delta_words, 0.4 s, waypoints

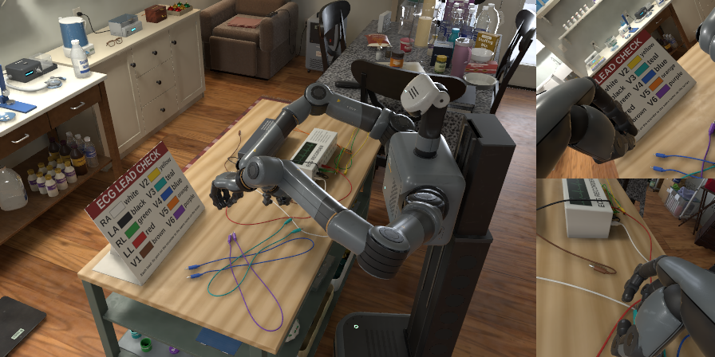R 20 1043 1357, -22 95 23, 88 10 46, 12, tips 17 27 107, 26 66 109, 6 44 75, -13 40 66. L -117 833 1085, -16 98 12, 81 20 -56, 0, tips 16 -42 122, 24 -52 125, 6 -52 125, -13 -52 121. Base. Camera 1129, 0 57 82, 100 0 0

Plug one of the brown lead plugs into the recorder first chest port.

R near 1 ccw 1t500500501i500500500m500500501r500500500 L right 1 near 1 tipaway 0t500499500i500501500m500501499r500500500 B500500403
